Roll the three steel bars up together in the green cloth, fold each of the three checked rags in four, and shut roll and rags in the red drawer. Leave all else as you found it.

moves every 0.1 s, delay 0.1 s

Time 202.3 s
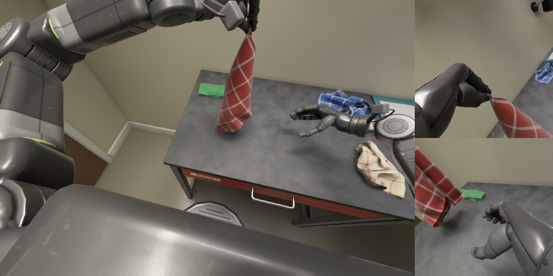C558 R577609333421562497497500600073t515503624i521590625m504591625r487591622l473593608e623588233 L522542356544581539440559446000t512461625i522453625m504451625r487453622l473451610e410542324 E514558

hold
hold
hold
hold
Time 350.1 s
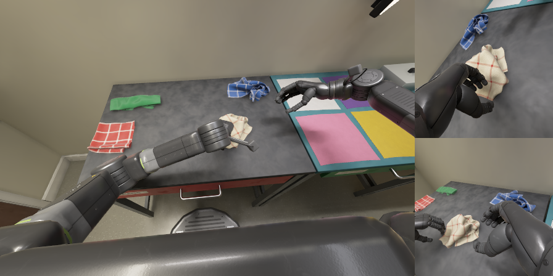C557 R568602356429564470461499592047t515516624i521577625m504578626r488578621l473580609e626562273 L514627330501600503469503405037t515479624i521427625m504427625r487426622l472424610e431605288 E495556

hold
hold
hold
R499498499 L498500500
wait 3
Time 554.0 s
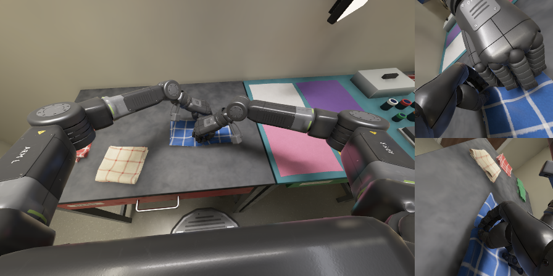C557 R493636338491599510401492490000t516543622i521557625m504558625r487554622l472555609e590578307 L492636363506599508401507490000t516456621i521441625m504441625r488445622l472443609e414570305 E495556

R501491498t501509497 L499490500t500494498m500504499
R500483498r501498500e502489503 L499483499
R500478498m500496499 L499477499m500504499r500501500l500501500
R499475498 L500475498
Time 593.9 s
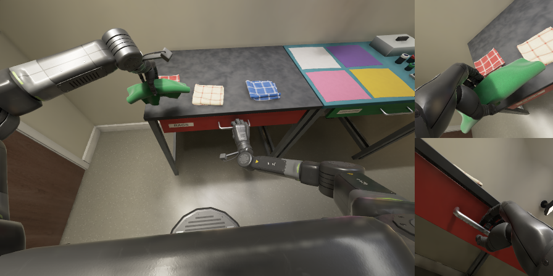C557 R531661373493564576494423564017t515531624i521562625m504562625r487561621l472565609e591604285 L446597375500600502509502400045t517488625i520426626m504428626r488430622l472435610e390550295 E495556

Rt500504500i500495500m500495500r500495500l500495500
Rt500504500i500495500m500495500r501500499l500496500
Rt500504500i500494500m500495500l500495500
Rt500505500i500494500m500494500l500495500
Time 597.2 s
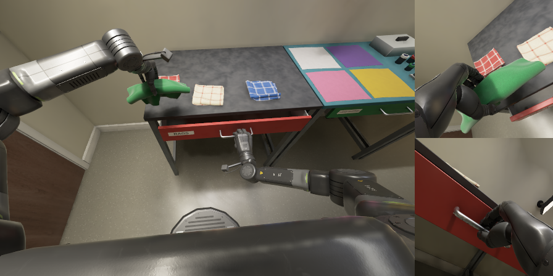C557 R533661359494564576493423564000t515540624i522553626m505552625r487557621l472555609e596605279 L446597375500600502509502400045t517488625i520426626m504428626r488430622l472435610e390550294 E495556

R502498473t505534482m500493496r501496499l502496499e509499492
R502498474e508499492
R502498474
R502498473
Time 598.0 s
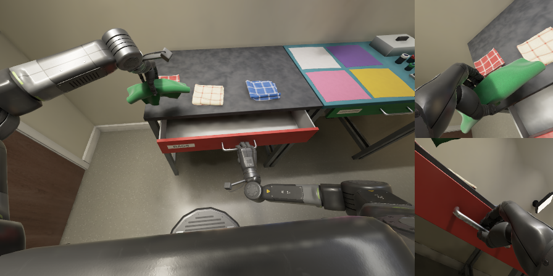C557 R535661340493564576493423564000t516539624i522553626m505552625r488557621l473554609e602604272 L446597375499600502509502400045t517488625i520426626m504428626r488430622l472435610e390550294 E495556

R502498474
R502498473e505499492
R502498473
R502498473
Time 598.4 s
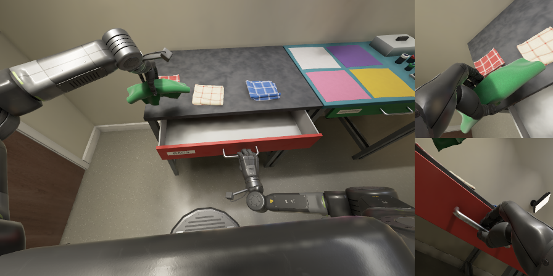C557 R535661331493564576493423564000t516539624i522553626m505552625r488557621l473554609e604605268 L446597375499600502509502400045t517488625i520426626m504428626r488430622l472435610e390550295 E495556

R502498474
R502499475
R502499477
R501498481
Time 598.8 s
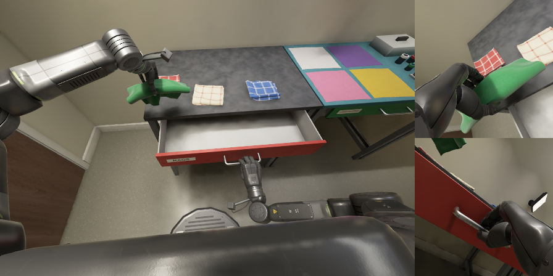C557 R536661323493564576493423564000t516539624i522553626m505552625r488557621l473554609e606605264 L446597375499600502509502400045t517488625i520426626m504428626r488430622l472435610e390550295 E495556

R501498486
R500498491
hold
hold
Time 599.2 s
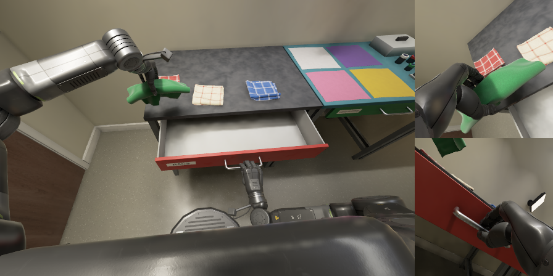C557 R537661318493564576493423564000t516539624i522553626m505552625r488557621l473554609e606605262 L446597375499600502509502400045t517488625i520426626m504428626r488430622l472435610e390550295 E495556

hold
R500499496
R500499493
R500498489
R501498486i498481491r500495498l503496498
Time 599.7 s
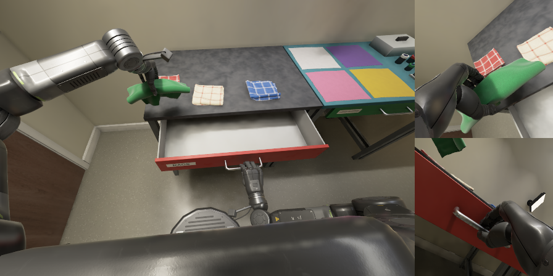C557 R537661317493564577493423564000t516540624i522553626m505552625r488557621l473555609e606605261 L446597375499600502509502400045t517488625i520426626m504428626r488430622l472435610e390550295 E495556

R501498485
R501498485e501500498
R501498485
R501498485t506534482i500480491m499494497l502498499
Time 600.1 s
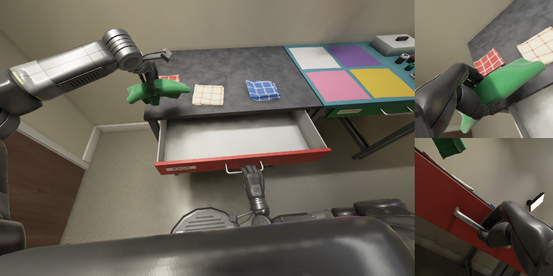C557 R537661312493564576493423564000t515540624i519553626m505552625r488557621l473554609e607605260 L446597375499600502509502400045t517488625i520426626m504428626r488430622l472435610e390550295 E495556

R501498485
R501498485
R501498485
R501498485m501495498
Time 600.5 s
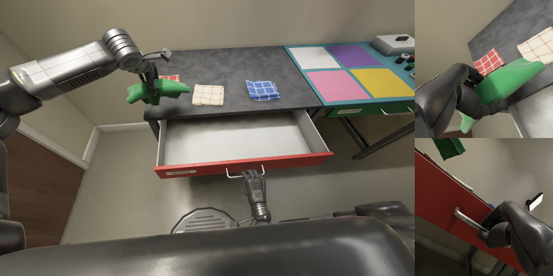C557 R538661308493564576493423564000t515540624i521553626m503552625r488557621l473555609e607605258 L446597375499600502509502400045t517488625i520426626m504428626r488430622l472435610e390550295 E495556

R501498486
R501498487
R500498490
R500499492
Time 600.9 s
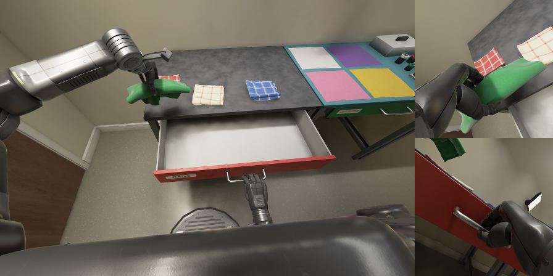C557 R538661303493564576493423564000t515540624i521553626m504552626r488557621l473555609e608605256 L446597375499600502509502400045t517488625i520426626m504428626r488430622l472435610e390550295 E495556

R500498494
hold
hold
hold
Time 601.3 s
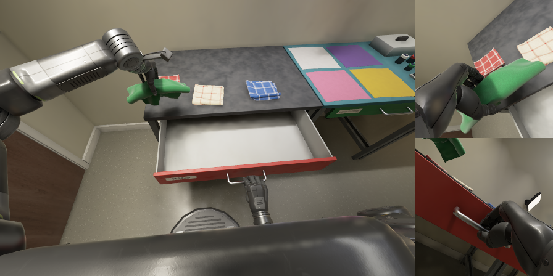C557 R538661302493564576493423564000t515540624i521553626m504552626r488557621l473555609e608605255 L446597375499600502509502400045t517488625i520426626m504428626r488430622l472435610e390550295 E495556

R500498497
R500498495i499481491m500495497r501495498l501498499
R500498492
R500498490
R501498489
R501498489
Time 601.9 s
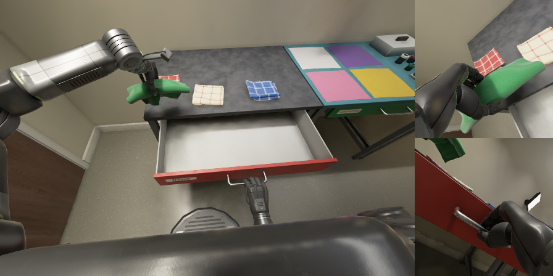C557 R538661300493564576493423564000t515540624i519553626m503552625r488557621l472555608e608605255 L446597375499600502509502400045t517488625i520426626m504428626r488430622l472435610e390550295 E495556

R501498489
R501498490
R501498491t505533483i500480491l501498499
R500498493
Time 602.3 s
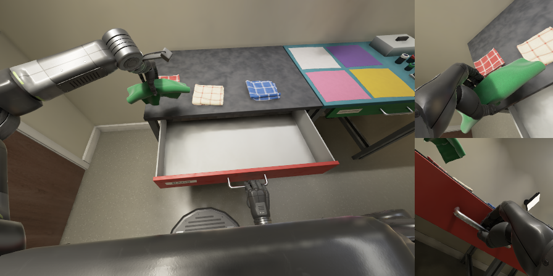C557 R539661297493564576493423564000t515540624i519553626m503552625r488557621l472555608e608606253 L446597375499600502509502400045t517488625i520426626m504428626r488430622l472435610e390550295 E495556

hold
hold
R500498498
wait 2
R500498496
R500498494
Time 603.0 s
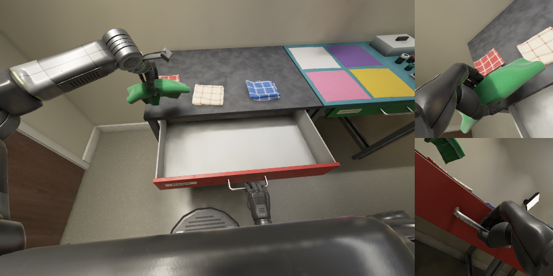C557 R539661296493564576494423564000t515540624i520553626m503552625r488557621l472555608e608606252 L446597375499600502509502400045t517488625i520426626m504428626r488430622l472435610e390550295 E495556

R500498491
R501498490
R501498489
R501498489e499501499
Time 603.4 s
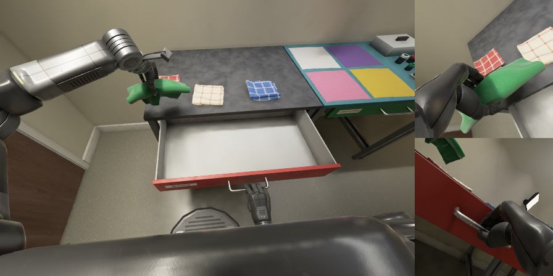C557 R539661294493564576494423564000t515540624i520553626m503552625r488557621l472555608e608606252 L446597375499600502509502400045t517488625i520426626m504428626r488430622l472435610e390550295 E495556

R501498489
R501499490
R500499491
R500498493
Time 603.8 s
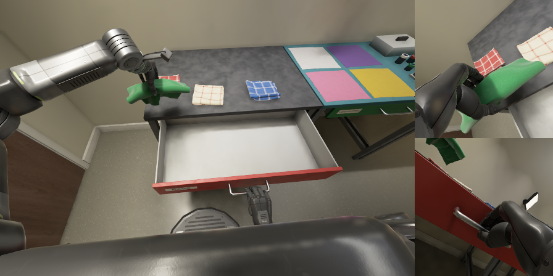C557 R539661290493564576494423564000t515540624i520553626m503552625r488557621l472555608e608606251 L446597375499600502509502400045t517488625i520426626m504428626r488430622l472435610e390550295 E495556

R500498495
hold
hold
L504496494
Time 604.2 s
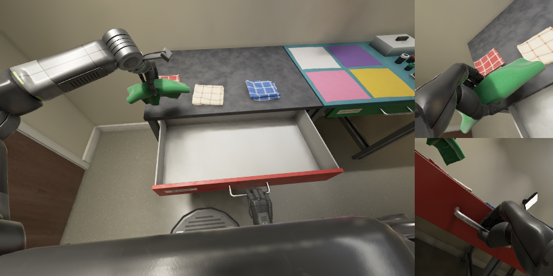C557 R539661289493564576494423564000t515540624i520553626m503552625r488557621l472555608e608606250 L446597375499600502509502400045t517488625i520426626m504428626r488430622l472435610e390550295 E495556

L508496488
L513496481
L516497478
L518498476
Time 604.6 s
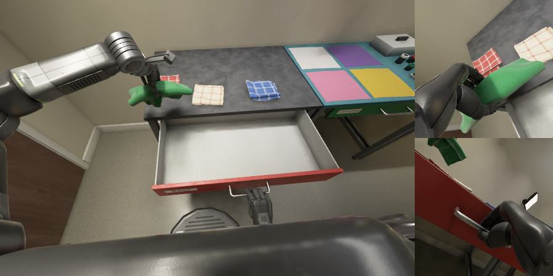C557 R539661289493564576494423564000t515540624i520553626m503552625r488557621l472555608e608606250 L449597371499600502510502400045t517488625i520426626m504428626r488430622l472435610e390550295 E495556

L518498476
L518498476
L519499477
L519500478
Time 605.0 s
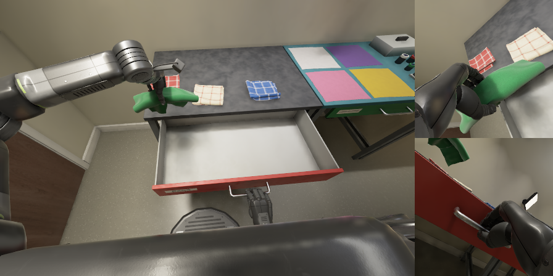C557 R539661289493564576494423564000t515540624i520553626m503552625r488557621l472555608e608606250 L456598363499600502510502400045t517488625i520426626m504428626r488430622l472435610e390551295 E495556

L519500478e505499504
Rt505532483i499481491m501496498r501494497l500498500 L518500479e505500504
L517500480e507500505
L518502480e508501506
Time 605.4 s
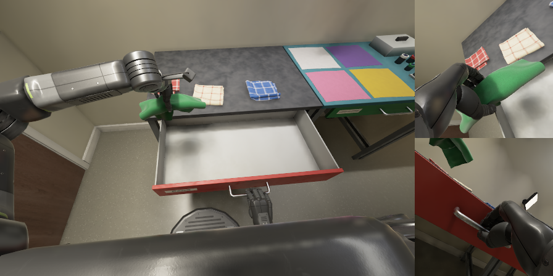C557 R539661289493564576494423564000t515540624i521553626m504552625r488557621l472555608e608606251 L463599356499600502509502400045t517488625i520426626m504428626r488430622l472435610e392551296 E495556

Ri498482491m500495497r500495497l501497499 L518504480e508501506
L519506479
Ri498483492 L518507479
Ri496485494m500496498 L519510479
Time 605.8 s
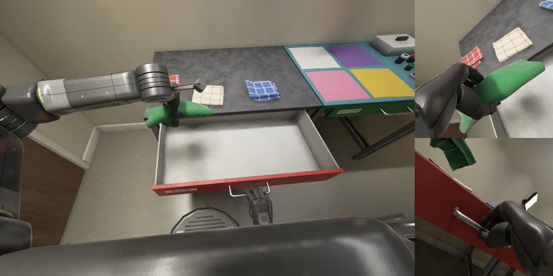C557 R539661289493564576494423564000t516540624i524552625m504552625r488556620l472555608e608606250 L470602348499600502510502400045t517488625i520426626m504428626r488430622l472435610e395552299 E495556

Ri497484493 L518511480
Ri501479490m501496498r501495498 L519513480
L518514481
L519515482
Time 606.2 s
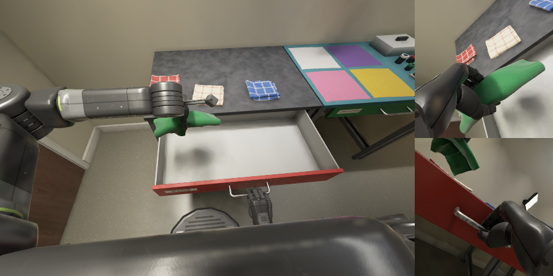C557 R539661289493564576493423564000t515540623i519553625m503552625r488557620l472555608e608606251 L477608341499600502510502400045t517488625i520426626m504428626r488430622l472435610e400556301 E495556

Ri500481491 L518516484
R499498498 L517516486e516511506
L515517487e515511505
L514517489e515511504
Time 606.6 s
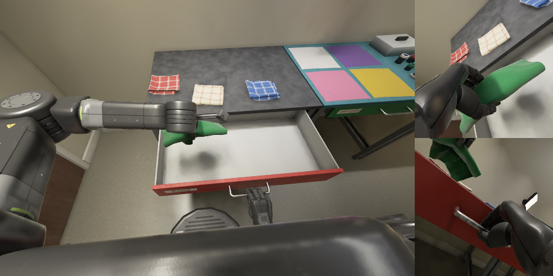C557 R539661289493564576493423564000t515540624i519553625m504552625r488557620l472555608e608606251 L484615336499600502510502400045t517488625i520426626m504428626r488430622l472435610e406561304 E495556

L514518491500500499500e514513503
L513518493e514513502
L512518494e513514501
L511519495e513513501
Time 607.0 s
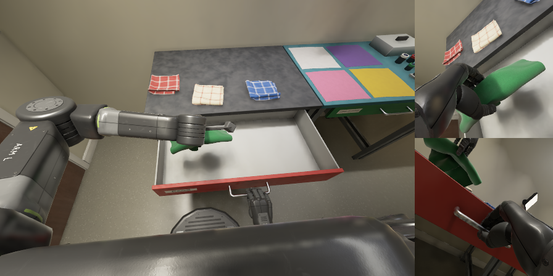C557 R539661289493564576493423564000t515540624i519553625m504552625r488557620l472555608e608606251 L489623333500600502510502400045t517488625i520426626m504428626r488430622l472435610e412566305 E495556

L510521496e513513500
L510522496e512513500
L509523497e512514499
L508522497e511514498
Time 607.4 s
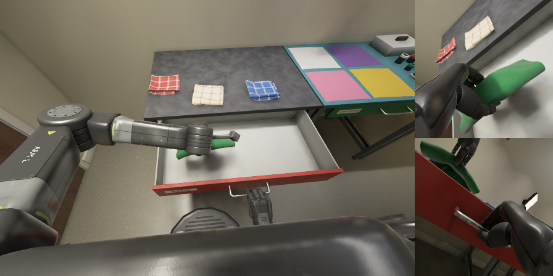C557 R539661289493564576493423564000t515540623i519553625m504552625r488557620l472555608e608606251 L493632332500600502509502400045t517488625i520426626m504428626r488430622l472435610e416572305 E495556

Rt503531484i500480491r500496498 L506520498e509512498
L504515498e507509498
L503511499e506507499
Ri498483492m500495497 L501505499e503503499
